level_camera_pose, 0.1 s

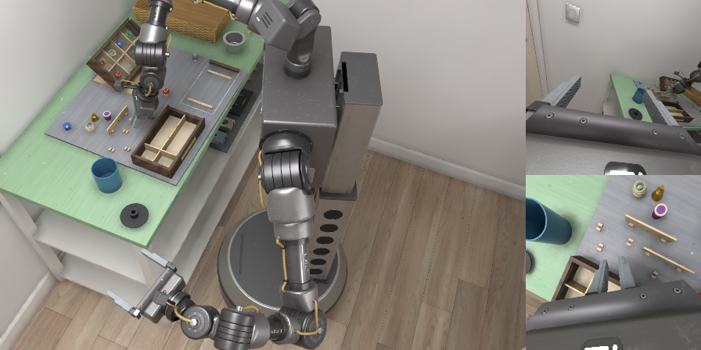R -360 1296 1082, -39 91 -11, -27 0 96, 18. L -258 1116 473, -83 7 55, 54 -7 84, 110. Base. Camera 1401, 4 83 56, 100 -4 0
R410824521461591489473500596018 L435779368417507555554493584110 B500500500

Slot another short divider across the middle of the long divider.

R407824524463591483457500590018
